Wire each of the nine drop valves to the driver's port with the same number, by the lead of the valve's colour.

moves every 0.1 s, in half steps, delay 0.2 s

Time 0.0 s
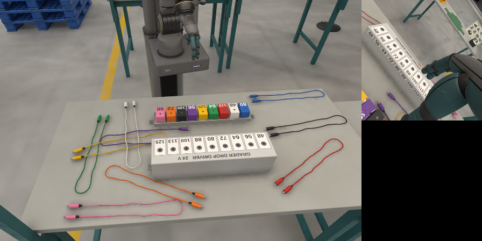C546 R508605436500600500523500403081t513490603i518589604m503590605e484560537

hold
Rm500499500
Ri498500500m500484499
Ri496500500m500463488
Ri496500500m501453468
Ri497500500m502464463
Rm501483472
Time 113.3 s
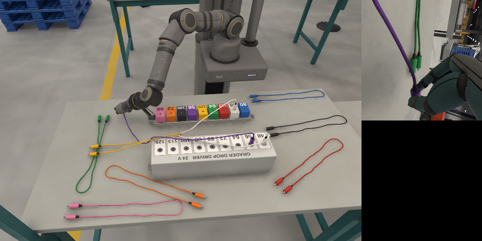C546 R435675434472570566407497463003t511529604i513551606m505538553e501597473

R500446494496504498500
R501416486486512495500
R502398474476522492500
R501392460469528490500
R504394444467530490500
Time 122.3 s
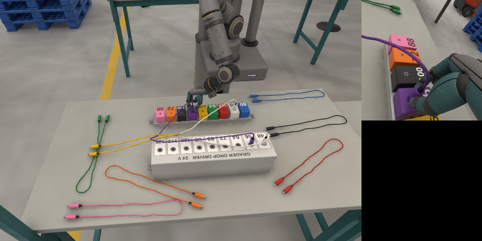C546 R511667427484596478419500559004t510528604i514553605m505538553e521568477

R509392513t501492500i499506499m500499504
R507372511t502492500m500498506
R504366506i499503500m500498506e571442577
R502380502t502498500m500500505e566454565
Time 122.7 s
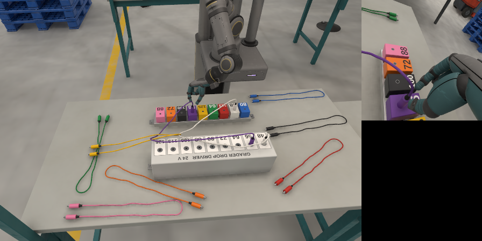C546 R512653429484596477419501559012t511523604i513557605m505536556e528560486

R502404500m500501504
R502438500m500500502
Rm500500502
hold
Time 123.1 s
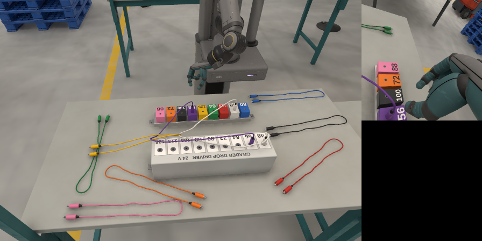C546 R512637430484596477419500559014t513521604i513558605m505536561e537554494

Rm500501501
hold
hold
B499497500
B495487500
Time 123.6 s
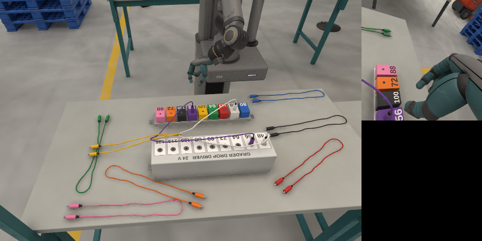C546 R512635430484596478419500559014t513521604i513558605m505537562e538553495

B490473500
B486458500
B483448500
B480442500
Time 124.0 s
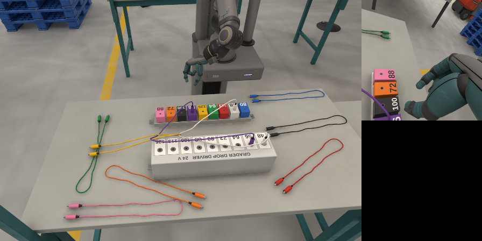C546 R503635432484596478419500559014t513521604i513558605m505537562e529553498

B479441500
R500498500 B480444500
B483451500
B487462500
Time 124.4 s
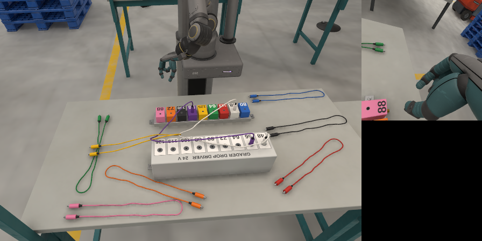C546 R478635439484596478419500559014t513521604i513558605m505537562e505553504

B492475500
hold
hold
hold
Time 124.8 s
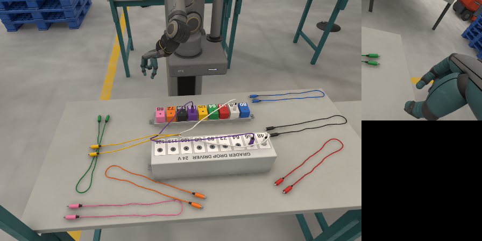C546 R466635442484596477419501559014t513521604i513558605m505537562e493553507

hold
hold
hold
hold
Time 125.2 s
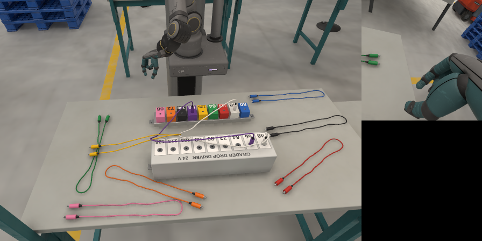C546 R467635442484596478419500559014t513521604i513558605m505537562e493553507

R493504489504492498500
R485508481508482495500
R476514468513470493500
R469518460517460491500
R465520453519454491500
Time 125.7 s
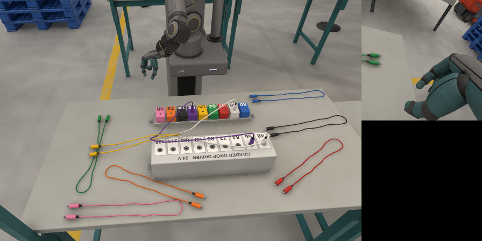C546 R466636441485597479417500556014t513521604i513558605m505537562e492554507

R463522449521452491500
R466522447523452494500
R465524449523452494500
R465524449522452496500
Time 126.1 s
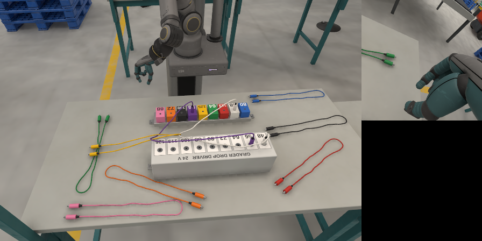C546 R461639434495599487406500534014t513521604i513558605m505537562e483558502

R465524449522452498500
R465522449522452500500
R465522449522452502500
R467524450522452502500
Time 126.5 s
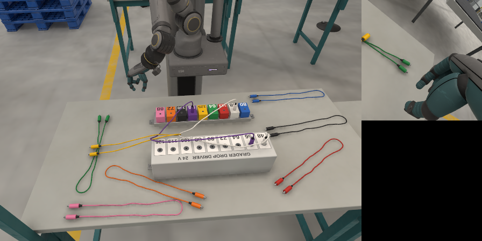C546 R456643426500600499400500509014t513521604i513558605m505537562e476563497

R467524450524452504500
R468524448524452506500
R467524450522452508500
R467524450522450508500
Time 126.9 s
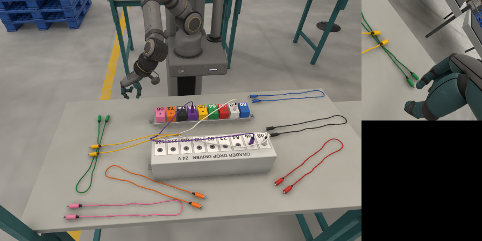C546 R451646420498600510401500486014t513521604i513558605m505537562e473568493

R469522450521452510500
R469522450519452511500
R469522450519452513500
R469524452519452513500
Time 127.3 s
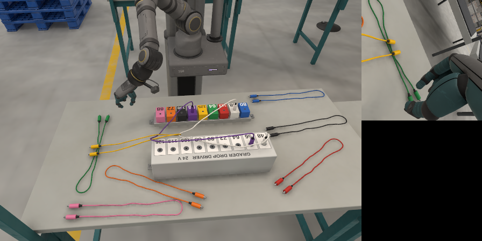C546 R446649413491597521408499461014t513521604i513558605m505537562e470573488

R471524452517452513500e488538475
R471524452517452515500
R469524452515452517500
R471524452515452519500
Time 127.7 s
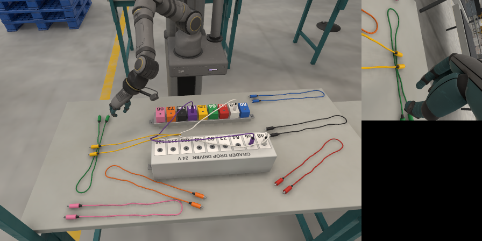C546 R440653404477593527423499437014t513521604i513558605m505537562e468580483

R471524454513452519500
R471524454513452519500
R469524454511452521500
R471526454511452521500
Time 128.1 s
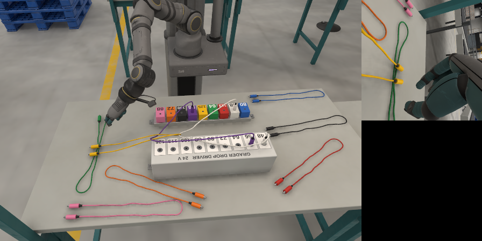C546 R435657397461588527441499419014t513521604i513558605m505537562e467585479

R471526456508452523500
R471526456506452523500
R473530460504452522500
R475536462504452522500
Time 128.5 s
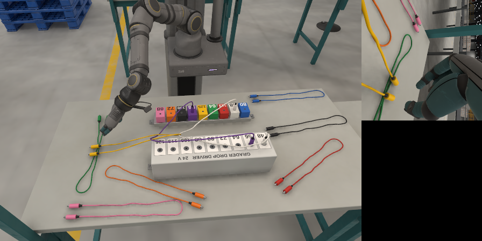C546 R430661390445581520464498407014t513521604i513558605m505537562e467590477

R478544470502452522500
R484550477501462518500e484536497
R489552485501474512500
R493540491
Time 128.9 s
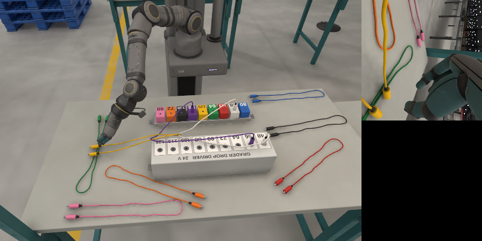C546 R426666384433574506489498401014t513521604i513558605m505537562e465594476

hold
hold
hold
hold
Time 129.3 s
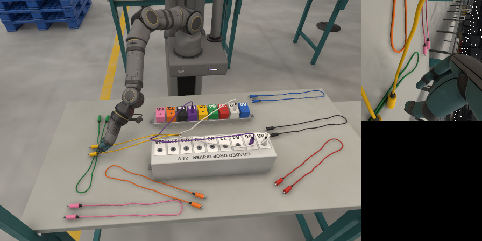C546 R425672382430571501497498400014t513521604i513558605m505537562e464598475

R492506499499502490500t500499500i500501500
R484514501497502480500
R476522500498502470500
R474524500498502466500
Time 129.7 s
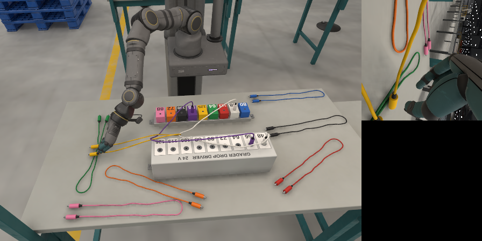C546 R424673382432573501496498400015t513520604i513558605m505537562e464599476

R472526500496504466500
R472524498496504468500
R472524498496502476500
R472526500
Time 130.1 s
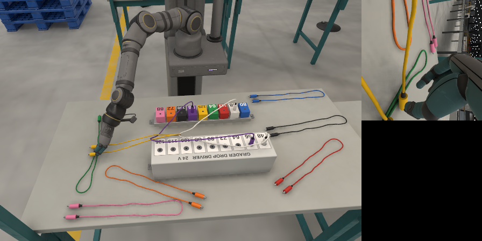C546 R420677382446584501494497400015t512520604i513559605m505537562e461603477

R478526500
R486524501500500498500
R494516500
R498510500
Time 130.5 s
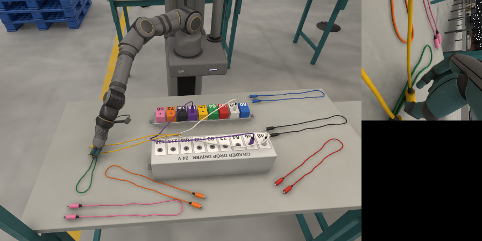C546 R417681382452588500494497400015t512520604i513559605m505537562e460608477

hold
hold
hold
Rt500505500i499496500
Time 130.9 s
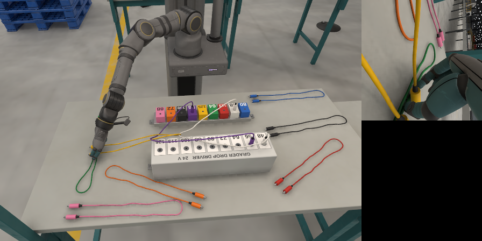C546 R416683382452588500494497400015t512520604i513559605m505537562e460610477

hold
Ri500495500
Rt500504500i501495500
Rt500503500i501495500
Rt500503500i500495500
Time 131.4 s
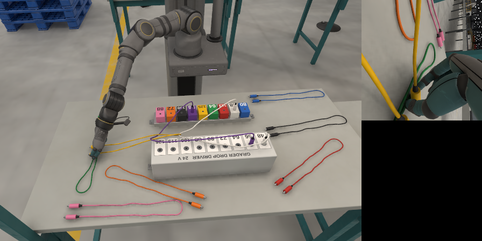C546 R416683382452588500494497400009t513525604i513554605m505537562e460610477

Rt500504500i500495500
Rt500501500i500498500
Rt500507498i501493497m500500499
Rt501513495i502486494m500500497
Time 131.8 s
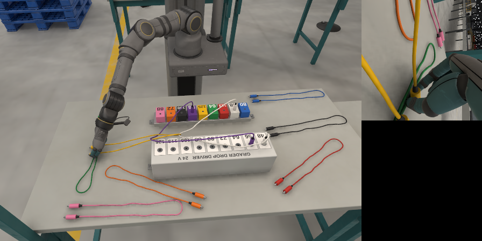C546 R416683382452588500494497400004t513527605i513551606m505537562e460610477

Rt502517494i503483493
Ri503485494m500500497
Rt502517494i503484494m500500497
hold
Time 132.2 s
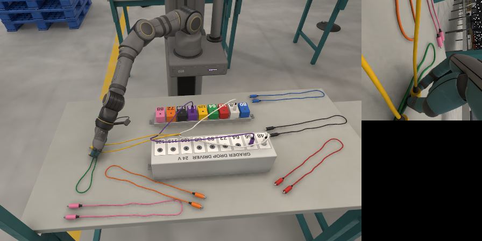C546 R416683382452588500494497400002t513528604i513549605m505537560e460610477

Rm500500497
hold
R500500500
Ri502484493m500500498
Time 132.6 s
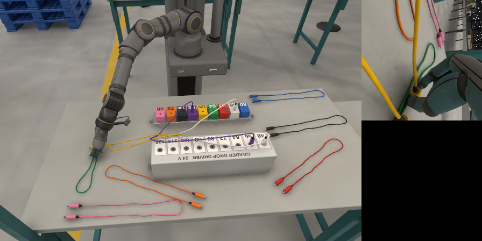C546 R416683382452588500494497400002t513528604i514549605m505537556e460610477

R500496500
R500490500
R500480500t503516494m500501498
R500468500
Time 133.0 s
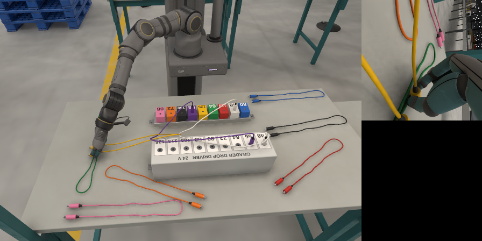C546 R416682382452588500494497400002t512528604i515549605m506537554e460610477

R500460500
R500454500
R500458500
hold
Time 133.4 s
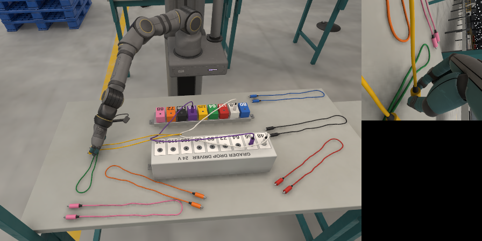C546 R416677382452588500494497400003t513529604i515549605m505538553e459606478

hold
hold
hold
hold
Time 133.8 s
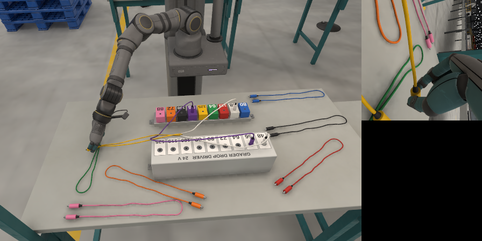C546 R416674382452588500494497400003t513529604i515549605m505538553e459605478

R504474500500502498500t504514495i501486494
R508446501500506496500t503513496i500487495
R522412502499514490500t503512496i500488495
R540390505497524482500i501489496
R560382508496530476500t502511496
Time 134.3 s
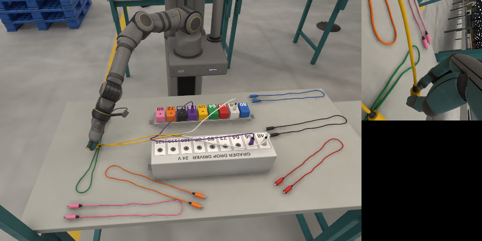C546 R417670382453588501492497400003t514528604i514549605m506538553e459603479

R575382511496536474500i502490496
R587390512496538474500t500510497
R597398511494538472500
R604410509492538471500
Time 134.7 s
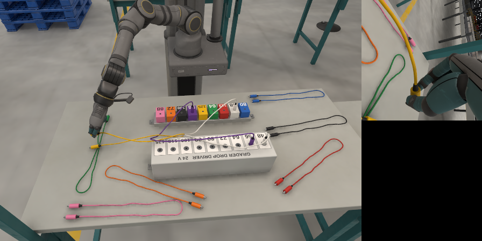C546 R426652383464593505476496403003t515528604i514549605m506538553e461592481

R608420507490538471500i501490497
R610432502488538473500
R612444498488540473500
R615458492486540475500
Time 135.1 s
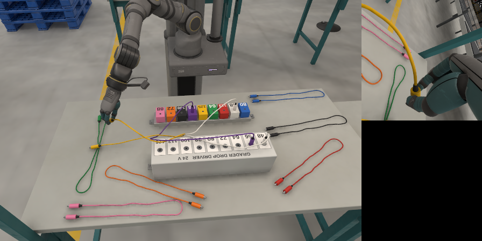C546 R444637385482598506454497411003t514528604i513549605m506538553e468579484

R613470488486540475500
R614482482484538475500
R610492478482538477500
R606502471482538477500
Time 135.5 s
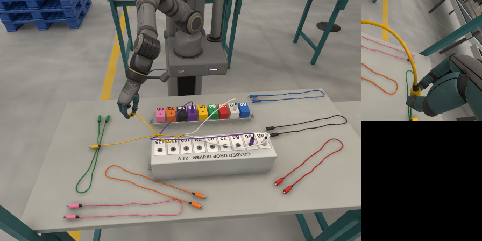C546 R462632383496600501436498423003t514528604i513550605m506538553e474575482

R601510467479540479500
R581524454477540478500
R560538444477540480500
R530560442475540482500
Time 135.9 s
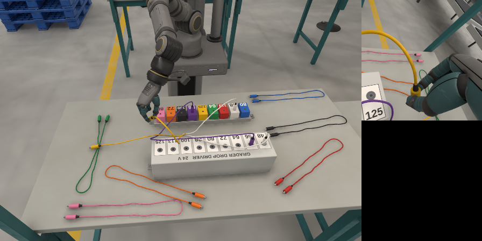C546 R477632378506599491423499436003t514528604i513550605m506538553e479575479

R508574446477538484500t499510497
R499578462481530489500
R496572476487520491500
R497550488
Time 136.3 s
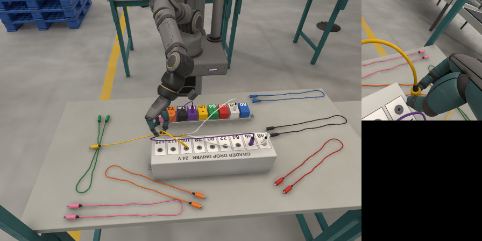C546 R482643369512596476410500456003t513528604i513550605m506538553e484583470

hold
hold
hold
hold
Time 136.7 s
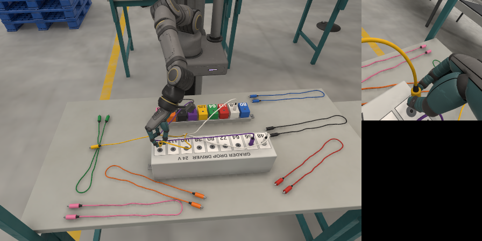C546 R481649367513595472409501460003t513528604i513550605m506538553e485585468

R500500502
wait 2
R500504500
R498508498
R498512498
R498514498
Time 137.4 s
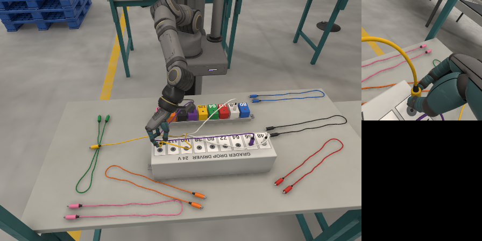C546 R482649367513595472409500460003t513528604i513550605m506538553e485586468

R498520498
R500526500
R500524500
R500518500
